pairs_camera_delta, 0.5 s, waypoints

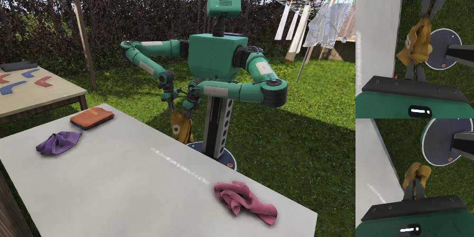R -35 -56 1172, 16 91 38, 64 -39 66, 7. L 60 -10 1098, -18 77 61, 64 -39 67, 7. Base. Camera 1461, 3 -87 -49

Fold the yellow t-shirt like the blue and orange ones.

R: position x=-47 y=+63 z=-27 rotation rx=+6.6 ry=+2.8 rz=-4.9 grip=-1 | L: position x=-46 y=+60 z=-29 rotation rx=+7.0 ry=+3.0 rz=-4.7 grip=-1 | base forward=+0 left=+0 turn_left=+0.0
